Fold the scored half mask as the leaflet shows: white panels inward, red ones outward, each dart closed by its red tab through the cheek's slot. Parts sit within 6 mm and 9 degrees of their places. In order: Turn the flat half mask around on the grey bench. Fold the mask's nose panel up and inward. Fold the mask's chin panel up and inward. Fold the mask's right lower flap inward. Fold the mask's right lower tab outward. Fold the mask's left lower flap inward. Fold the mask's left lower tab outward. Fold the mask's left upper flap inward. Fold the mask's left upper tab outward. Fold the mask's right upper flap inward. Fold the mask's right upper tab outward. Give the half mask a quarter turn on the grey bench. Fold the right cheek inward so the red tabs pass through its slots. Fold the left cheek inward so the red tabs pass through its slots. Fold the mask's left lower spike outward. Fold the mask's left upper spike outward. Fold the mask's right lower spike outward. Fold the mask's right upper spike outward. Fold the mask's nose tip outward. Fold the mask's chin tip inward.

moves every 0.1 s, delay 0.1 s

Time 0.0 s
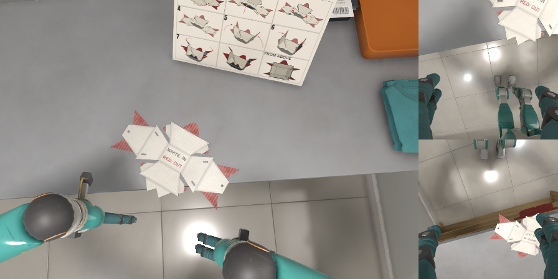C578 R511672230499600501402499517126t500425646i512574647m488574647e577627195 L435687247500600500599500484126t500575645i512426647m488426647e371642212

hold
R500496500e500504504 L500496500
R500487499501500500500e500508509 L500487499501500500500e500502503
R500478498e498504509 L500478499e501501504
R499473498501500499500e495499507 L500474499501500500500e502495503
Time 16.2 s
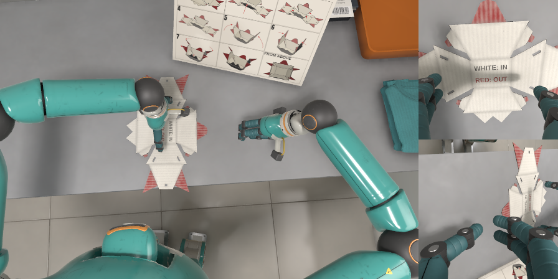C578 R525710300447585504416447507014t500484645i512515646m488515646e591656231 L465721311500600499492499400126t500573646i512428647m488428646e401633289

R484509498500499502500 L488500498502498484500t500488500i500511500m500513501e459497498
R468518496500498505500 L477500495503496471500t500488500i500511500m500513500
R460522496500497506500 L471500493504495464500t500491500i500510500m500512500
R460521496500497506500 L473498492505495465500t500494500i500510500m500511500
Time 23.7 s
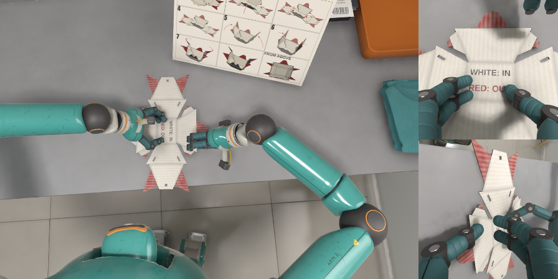C578 R489723295432574500426432500013t500485645i512515646m488515646e581675242 L461733309553584510503510401043t500531645i512470647m488472646e368647284

hold
Lm500489503
hold
R500502501
Lm500488503
hold
Lt500504501
Lm500487503
R501502501
R502509500
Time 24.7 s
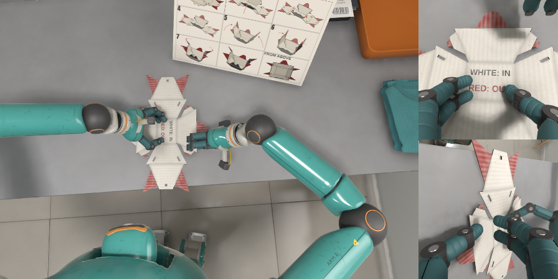C578 R489723295432574500426432500013t500484645i512515646m488515646e581675242 L461733309553584510503510401043t500531645i512470647m488471646e368647284

R503517500
R503520501 Lt500504502m500486503
R502518501
R497512501
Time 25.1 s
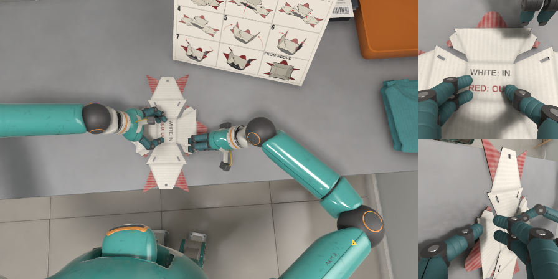C578 R490730295432574500426432500013t500484645i512515646m488515646e580679241 L461733309553584510503510400043t500531645i512470647m488471646e368647284

R491504501
R488496502 Lt500505501
R487491501500500500500t500499501 Lm500486502
R486487501
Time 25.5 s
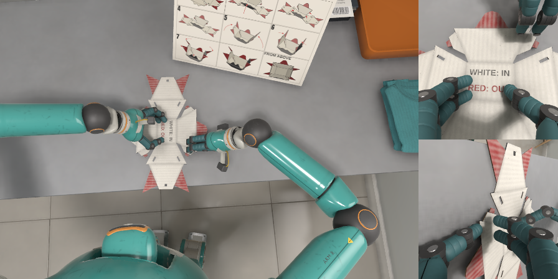C578 R487731295433574500426433500016t500482645i512515646m488515646e579679242 L461732309553584509503509400043t500530646i512470647m488470647e368647284

R487485501t500504500 Lm500489502
R486484502500500504500 Lt500505501m500491502
R485486502500500508500t500507499e498502501
R484490501500500511500e498507498 Lm500493502
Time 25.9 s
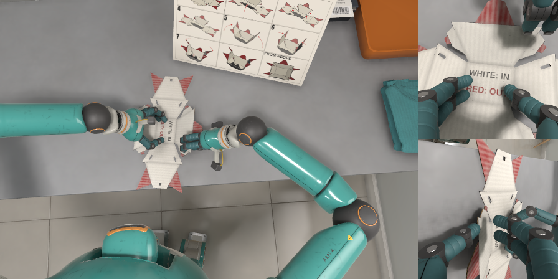C578 R483724295432573500427432500016t500482646i512515646m488515646e578678244 L461733309553584509502509400045t500530646i512470647m488466647e368647284

R485490501500500513500 Lm500494502
R485493501500500514500t500502499 Lt500505501
R483496501500500513500 Lm500495502
R482500501500500513500 Lm500495501
